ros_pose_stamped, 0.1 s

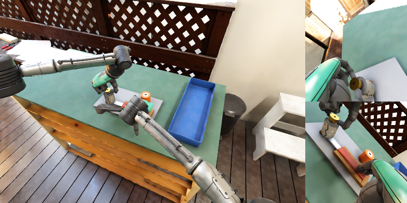R 493 166 47, 1 1 -100, 87 49 1, 96, tips 15 -12 123, 21 106 124, 4 106 125, -13 107 122, -28 104 102. L 517 358 81, 0 0 -100, 42 -91 0, 14, tips 17 -27 107, 18 -66 108, 6 -45 63, -10 -43 56, -22 -42 50. Base. Camera 235 -81 541, 56 38 -74, 56 -83 -1
right_pose: {position: {x: 0.4934, y: 0.1659, z: 0.0471}, orientation: {x: 0.504, y: 0.864, z: 0.006, w: 0.000}}
right_gripper: {position: 0.0960}
right_thumb: {thumb_x: 0.0150, thumb_y: -0.0121, thumb_z: 0.1231}
right_index: {index_x: 0.0211, index_y: 0.1057, index_z: 0.1242}
right_middle: {middle_x: 0.0042, middle_y: 0.1059, middle_z: 0.1249}
right_ring: {ring_x: -0.0125, ring_y: 0.1067, ring_z: 0.1216}
right_little: {little_x: -0.0281, little_y: 0.1044, little_z: 0.1022}
left_pose: {position: {x: 0.5169, y: 0.3575, z: 0.0812}, orientation: {x: -0.977, y: -0.214, z: 0.001, w: 0.002}}
left_gripper: {position: 0.0136}
left_thumb: {thumb_x: 0.0173, thumb_y: -0.0268, thumb_z: 0.1068}
left_index: {index_x: 0.0175, index_y: -0.0659, index_z: 0.1084}
left_middle: {middle_x: 0.0064, middle_y: -0.0450, middle_z: 0.0626}
left_ring: {ring_x: -0.0100, ring_y: -0.0432, ring_z: 0.0557}
left_little: {little_x: -0.0220, little_y: -0.0420, little_z: 0.0505}
base: {forward: 0.0000, left: 0.0000, turn_left: 0.000}

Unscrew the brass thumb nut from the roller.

right_pose: {position: {x: 0.4925, y: 0.1650, z: 0.0449}, orientation: {x: 0.504, y: 0.864, z: 0.001, w: -0.003}}
right_thumb: {thumb_x: 0.0149, thumb_y: -0.0120, thumb_z: 0.1231}
right_middle: {middle_x: 0.0036, middle_y: 0.1027, middle_z: 0.1257}
left_pose: {position: {x: 0.5168, y: 0.3576, z: 0.0809}, orientation: {x: -0.975, y: -0.221, z: 0.000, w: 0.001}}
left_gripper: {position: 0.0157}
left_thumb: {thumb_x: 0.0173, thumb_y: -0.0249, thumb_z: 0.1068}
left_index: {index_x: 0.0176, index_y: -0.0665, index_z: 0.1082}
left_middle: {middle_x: 0.0064, middle_y: -0.0448, middle_z: 0.0633}
left_ring: {ring_x: -0.0101, ring_y: -0.0434, ring_z: 0.0555}
left_little: {little_x: -0.0213, little_y: -0.0411, little_z: 0.0512}
base: {forward: 0.0001, left: 0.0000, turn_left: 0.000}
